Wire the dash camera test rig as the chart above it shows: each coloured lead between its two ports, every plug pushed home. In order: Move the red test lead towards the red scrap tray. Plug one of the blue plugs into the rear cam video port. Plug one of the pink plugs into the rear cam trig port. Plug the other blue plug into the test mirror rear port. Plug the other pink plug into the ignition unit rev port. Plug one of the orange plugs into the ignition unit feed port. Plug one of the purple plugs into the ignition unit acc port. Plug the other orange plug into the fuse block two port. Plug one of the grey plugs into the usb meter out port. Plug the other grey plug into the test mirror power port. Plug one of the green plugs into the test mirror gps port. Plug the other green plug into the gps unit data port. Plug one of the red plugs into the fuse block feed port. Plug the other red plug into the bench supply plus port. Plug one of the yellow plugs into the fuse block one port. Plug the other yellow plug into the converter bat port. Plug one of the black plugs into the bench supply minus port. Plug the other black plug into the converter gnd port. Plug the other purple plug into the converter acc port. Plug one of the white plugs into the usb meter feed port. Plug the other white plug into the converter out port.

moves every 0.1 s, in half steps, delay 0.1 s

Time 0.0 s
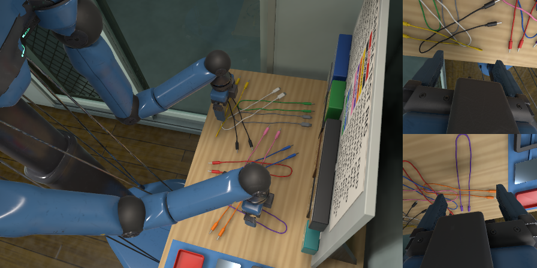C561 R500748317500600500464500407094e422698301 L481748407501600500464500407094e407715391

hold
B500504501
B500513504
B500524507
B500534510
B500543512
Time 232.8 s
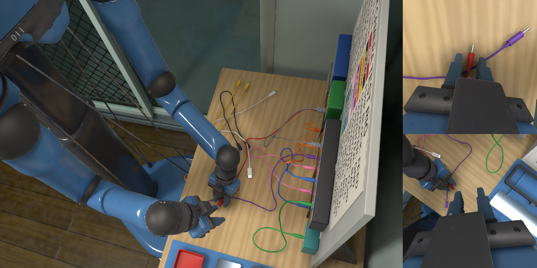C561 R474732308542588523548500412028e384715326 L471788335481594471416500554030e432712411

hold
hold
hold
hold
hold
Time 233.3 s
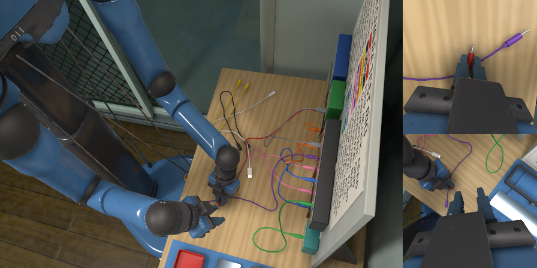C561 R474732308542588523548500412028e384715326 L471788335481594471416500554011e432712411

hold
hold
hold
L500476500
L501450502502498499500
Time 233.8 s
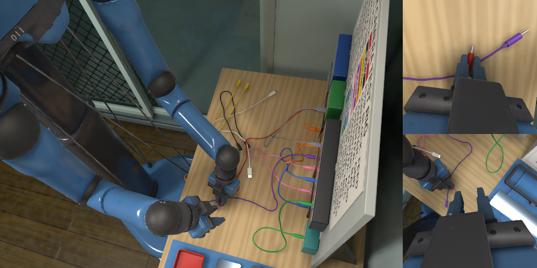C561 R474732308542588523548500412028e384715326 L471786335481594471416500554011e432712412

L500430504502490499500
L499416512502480499500
L501412520502466499500
L503414528504452500500
L506414537504442500500
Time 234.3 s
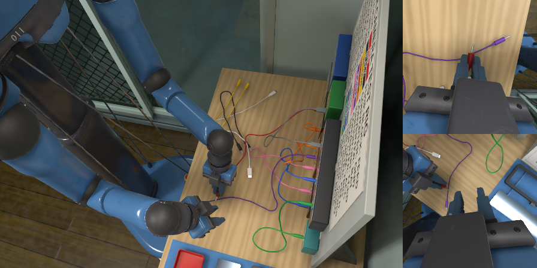C561 R474732308542588523548500412028e384715326 L471764339490595469405500531011e426714418

L511412548503436501500
L517414563500434500500
L524416578500434500500
L532422589498436501500
L539428597497438499500
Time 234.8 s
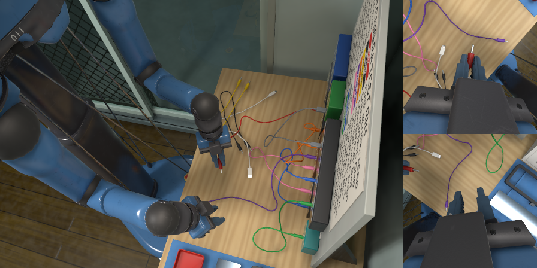C561 R473732308542588523548500412028e384715326 L477740357510594469404500471011e419715428

L541432601496440497500
L541438605496442497500
L543452610499446498500
L545466614499448498500
L543484615498452496500
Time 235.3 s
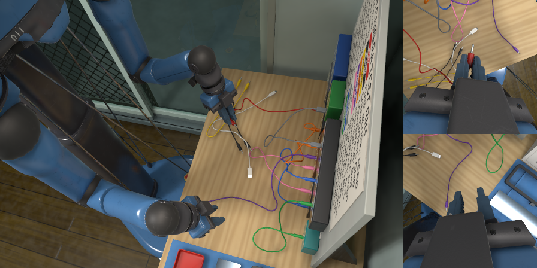C561 R473732308542588523548500412028e384715326 L488725386526593475432499427011e413715431

L543500613500458496500
L542514611501464497500
L543526609501466497500
L551538604501468497500
L564548598501472497500
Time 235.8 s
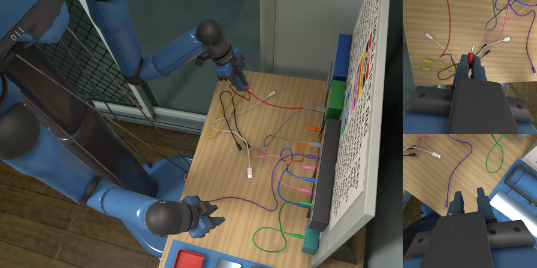C561 R473732308542588523548500412028e384715326 L500730416536592484460499408011e410715429

L577560580502478499500
L587568559503484501500
L590570535503490501500
L588568518
L586566505501498502500
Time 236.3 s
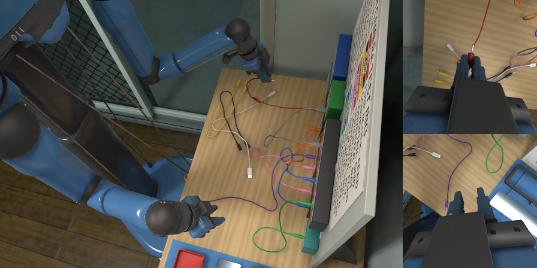C561 R474732308542588523548500412028e384715326 L523748429537592489472500404011e425715429

L584560502
L584552497501500502500
L583546495502500504500
L583538495
L578530494
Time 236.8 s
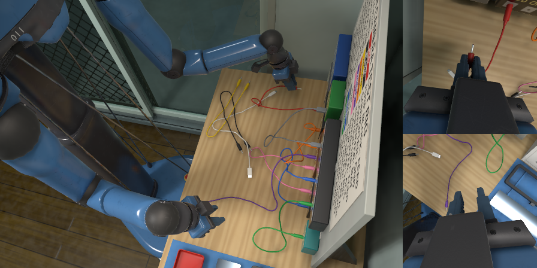C561 R474732308542588523548500412028e384715326 L546762429534594490472500404011e446710430

L566520493
L553514493
L540510495
L528506497
L520504499
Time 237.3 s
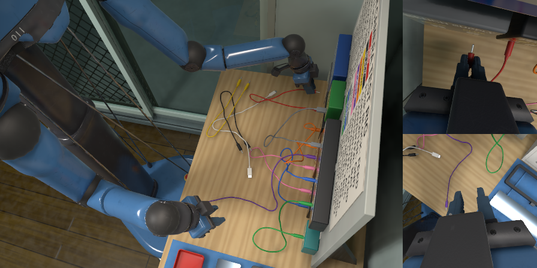C561 R474732308542588523548500412028e384715326 L559766427534594490472500404011e460705430

L515504499
L508502498
hold
L500500500
hold
hold
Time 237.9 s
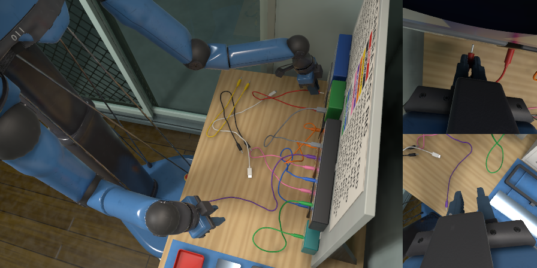C561 R474732308542588523548500412028e384715326 L562766427534593490472500404011e462704430

L503500501499502498500
L504502500498502496500
L506502499498500496500
L510502497
L512498496
L509498495
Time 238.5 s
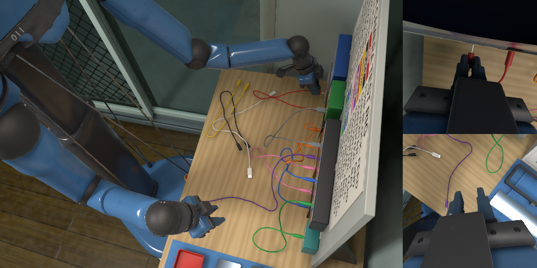C561 R474732308542588523548500412028e384715326 L564767427536593489472500404011e463703430

L511498495
L513498495
L515496494
L515496494
L517496494
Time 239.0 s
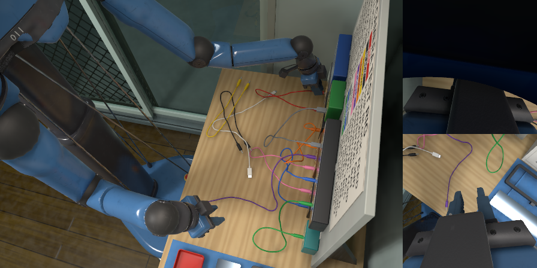C561 R473732308542588523548500412028e384715326 L565767426535593489472500404011e466701430

L520496494
L523496493
L528494492
L529494492
L528494492
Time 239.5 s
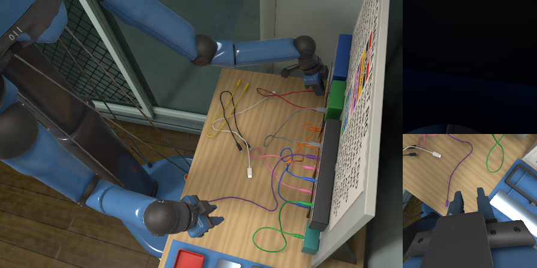C561 R473732309542588523548500412028e384715326 L567767425533594490472499404011e469699429

L531494491
L534492492
L536492491
L504504500500500500500
hold
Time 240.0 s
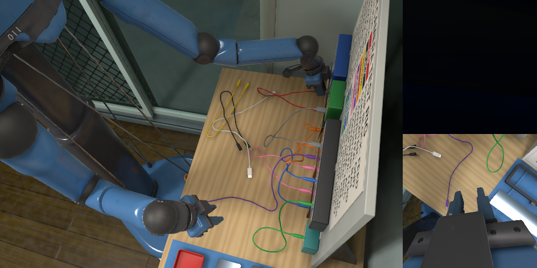C561 R472731309543587523548499412028e384715326 L567767425532594490472499404011e470698429

L505504497
hold
hold
hold
L503502501500500500500
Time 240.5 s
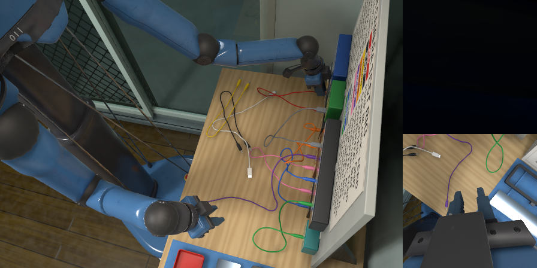C561 R473732308542588523548500412028e384715326 L567767425532594490472499404010e470699429

hold
hold
hold
L502502499500500500517
L504502498
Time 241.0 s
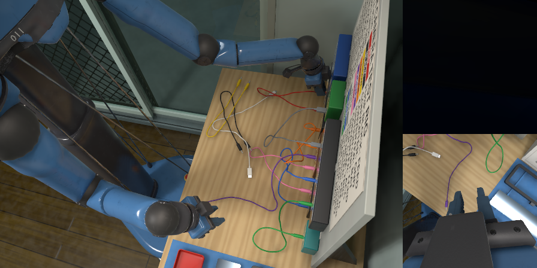C561 R473732308542588523548500412028e384715326 L567767425532594490472499404010e470699429

hold
hold
L503502496
hold
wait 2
L496490500
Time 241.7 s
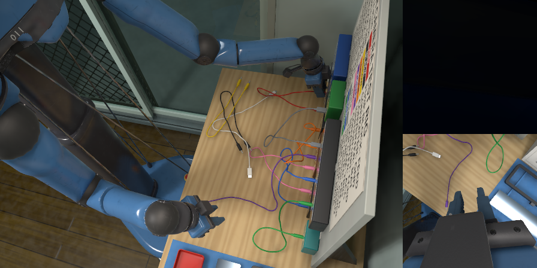C561 R473732308542588523548500412028e384715326 L567767426532594490472499404027e470699429

L488478502
L469472509
L449472515500496500500
L428486526499482498500
L415504535500464496500
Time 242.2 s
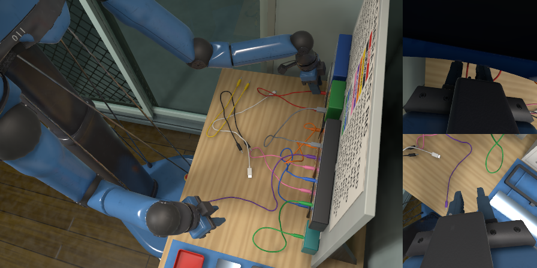C561 R474732308542588523548500412028e384715326 L559761428533594491475499403027e457706430

L407518541500446496500
L402524546499434494500
L395526550501426493500
L390528552503422494500
L388528553505422493500
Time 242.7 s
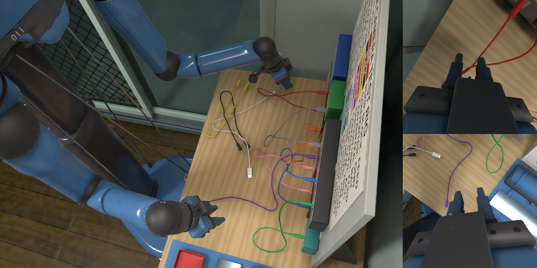C561 R474732308542588523548500412028e384715326 L532766440537592512532499405027e428715429

L387528552505424493500
L391532550506428495500
L403538543505434497500
L434552529504454498500
L464562517502476499500
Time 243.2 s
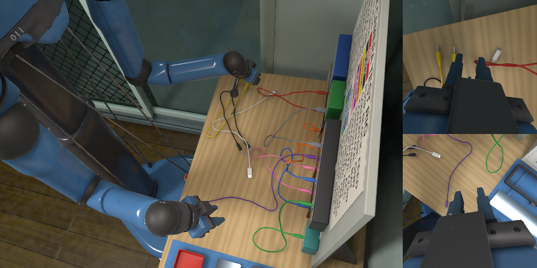C561 R473732308542588523548500412028e384715326 L504776453526589537583499445027e409715428

L485554506503490501500
L496538502
L500528500500500500500
L499522498
L499512498
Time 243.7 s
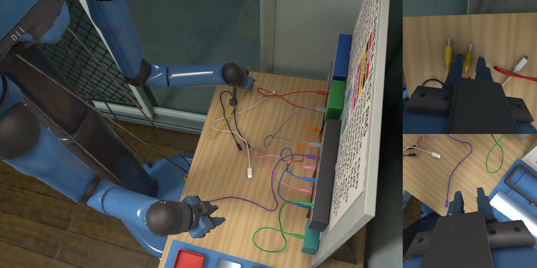C561 R474732308542588523548500412028e384715326 L501788455523589540587500451027e411715428

hold
hold
hold
L500502500500500500472
hold
hold
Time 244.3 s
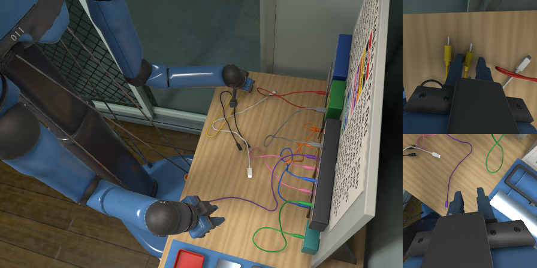C561 R473732308542588523548500412028e384715326 L501788454523588541587500451020e411715428

hold
hold
hold
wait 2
L500480500
L499456498498504501500
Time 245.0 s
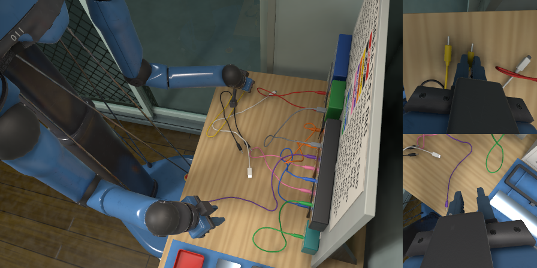C561 R473732308542588523548500412028e384715326 L501788454523589540587500451010e410715428

L495434489498514501500
L489422474498528501500
L482428448496554502500
L482442426497576504500
L500456408499584503500
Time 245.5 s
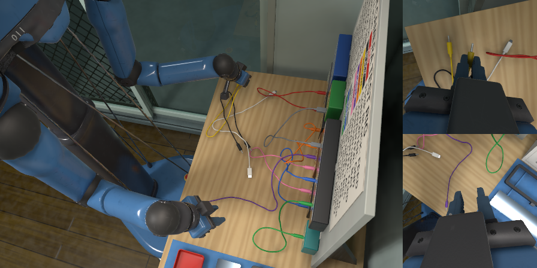C561 R474732308542588523548500412028e384715326 L498770446533590530568500426010e398713428

L525468400498586501500
L545480400498580501500
L559486404499570498500
L571492416499558498500
L583498430499546498500
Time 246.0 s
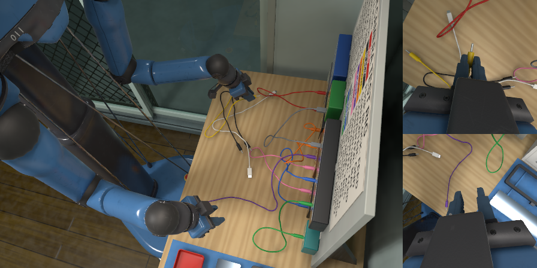C561 R474732308542588523548500412028e384715326 L508763420544590501502500400010e405714430

L592504443498534496500
L598508454498526496500
L597510461498520496500
L596510464498514496500
L589508468499510498500
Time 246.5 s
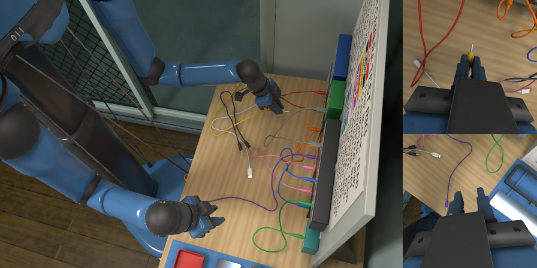C561 R474732308542588523548500412028e384715326 L533765406544589488475500403010e431714426

L578506473
L561504480500502500500
L545504483
L532502488
L521500493
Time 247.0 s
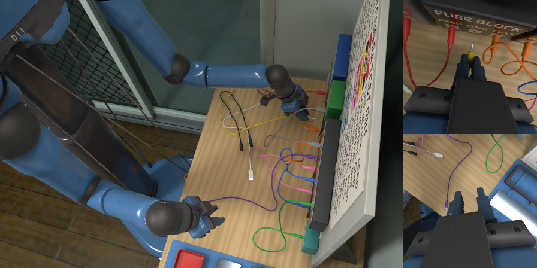C561 R474732308542588523548500412028e384715326 L551767400544589486472499404010e447710423

L512500496
hold
hold
hold
hold
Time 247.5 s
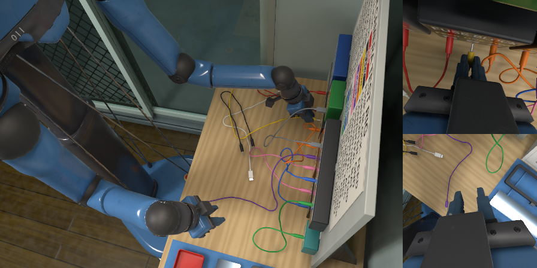C561 R474732308542588523548500412028e384715326 L553767399544589486472500404010e449709422

hold
hold
L500500500499500498500
L503498501
L504498500
L508498498502500499500
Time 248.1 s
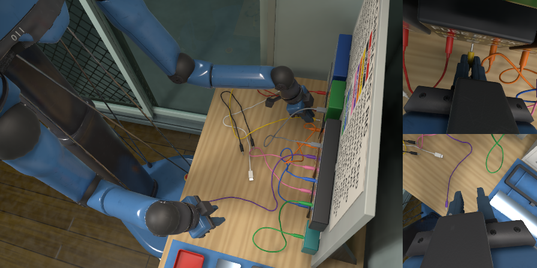C561 R474732308542588523548500412028e384715326 L554767399545588486472499404010e449709422

L510500497
L510500497
L512498496
L513498495
L516498496
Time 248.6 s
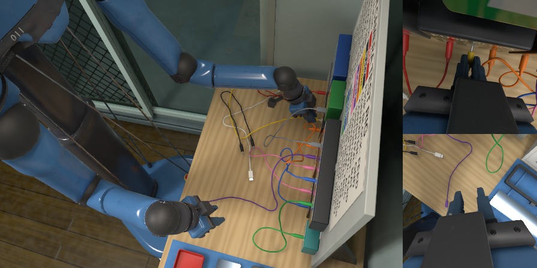C561 R473732308542588523548500412028e384715326 L556767399545588487472500404010e452708422

L516496496
L516496496
L518496495
L521496493
L526494493
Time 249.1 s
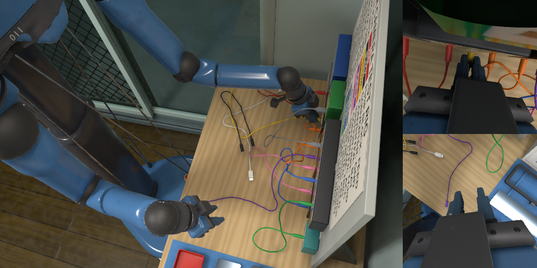C561 R473732308542588523548500412028e384715326 L557767398544589487472500404010e454707421

L526494493
L526494493
L529494492
L534494492
L506504499500500500500
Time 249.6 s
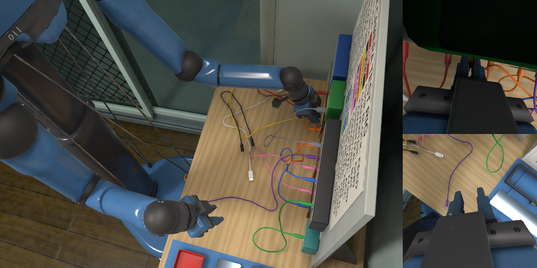C561 R472731309543587523548499412028e384715326 L558767398542590488472500404010e457706420

L506504499500500500500
L505506497
hold
hold
hold
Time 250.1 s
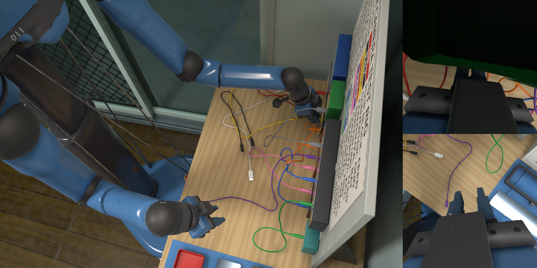C561 R473732308542588523548500412028e384715326 L558768398541590488472501404010e457706420

L502502499500500500500
hold
L502502499
hold
hold
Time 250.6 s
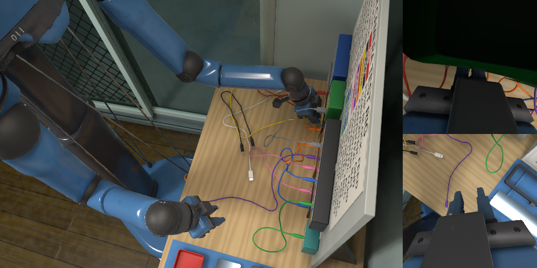C561 R473732308542588523548500412028e384715326 L558768398541590489472501404010e456706420

L500500500
hold
hold
hold
L500500500500500500518
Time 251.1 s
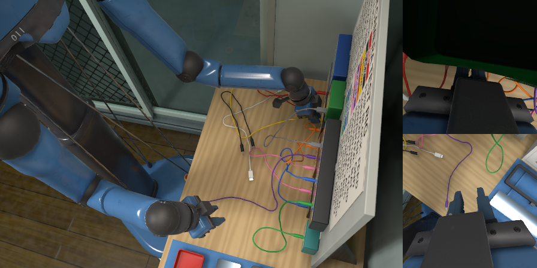C561 R473732308542588523548500412028e384715326 L558768398542590488472501404010e456706421

L502500499
L504502500499500498500
hold
hold
hold
hold
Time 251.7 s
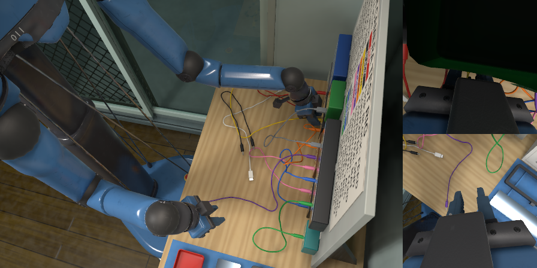C561 R474732308542588523548500412028e384715326 L559768398542590488472501404028e456706421

hold
L489484501500500500503
L479470507
L458464515
L439468525
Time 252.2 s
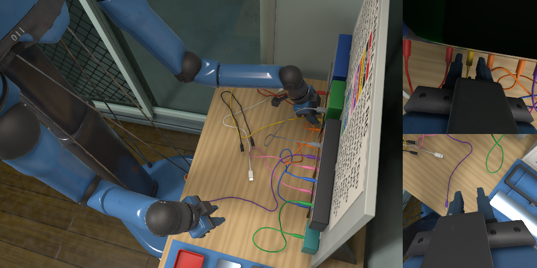C561 R474732308542588523548500412028e384715326 L556764399542590488472501404031e451709422

L434480550498488501500
L437492579499472503500
L449506607501454506500
L464520622502440508500
L471530627500432509500
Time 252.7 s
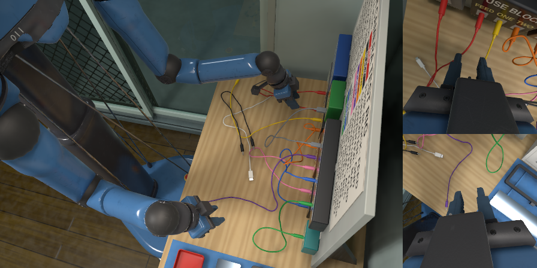C561 R473732308542588523548500412028e384715326 L540761419541591499497500400031e436713427

L473540622498432510500
L480558605497442508500
L489572580499454507500
L496574549500470504500
L502564521501484502500
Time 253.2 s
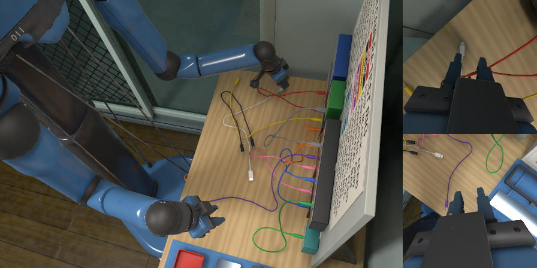C561 R473732308542588523548500412028e384715326 L535776446530594516548500412031e439713430

L501550506
L500536500
L500526500
L500520500
L498512501
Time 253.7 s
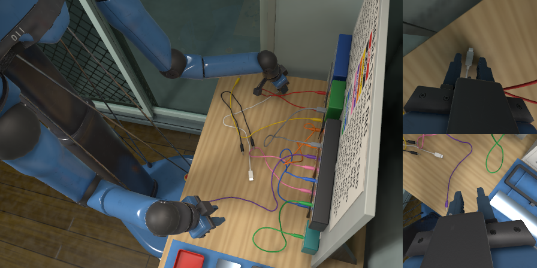C561 R474732308542588523548500412028e384715326 L535787448529594518551500414031e441712430

hold
hold
hold
L500498500500500500469
hold
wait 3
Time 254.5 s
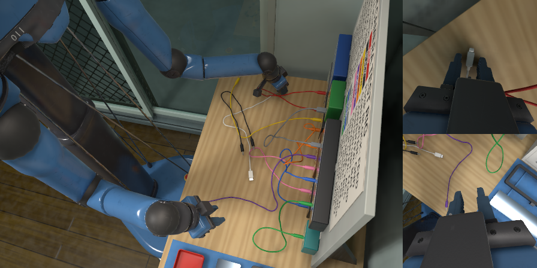C561 R474732308542588523548500412028e384715326 L535788448529594518551500414026e441712430

hold
hold
hold
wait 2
L498486501
L495472503500496500500
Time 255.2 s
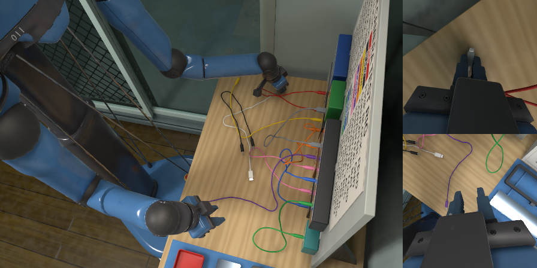C561 R474732308542588523548500412028e384715326 L535787448529594518551500414012e441712430

L478472518500484500500
L457478534500470500500
L442488541500462500500
L438496541500458500500
L433500537500454500500
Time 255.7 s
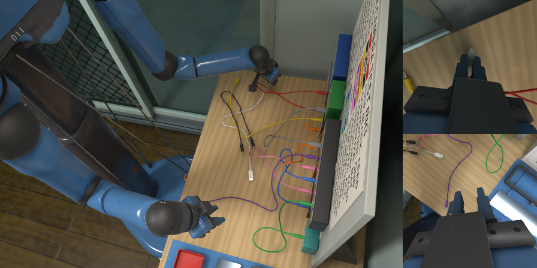C561 R473732308542588523548500412028e384715326 L523782456524594525573499432012e432714430

L431502531501452502500
L432502526501456502500
L437504521500460500500
L451514514500470500500
L467524510501482502500
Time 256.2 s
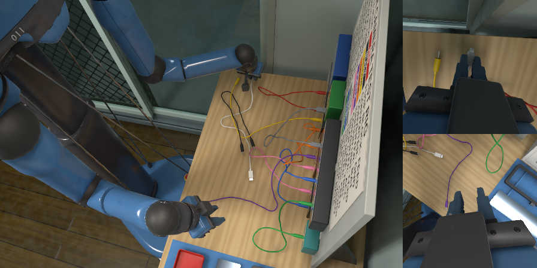C561 R473732308542588523548500412028e384715326 L506784463512594531594499465012e422715429

L483524506501492502500
L492520502
hold
hold
hold
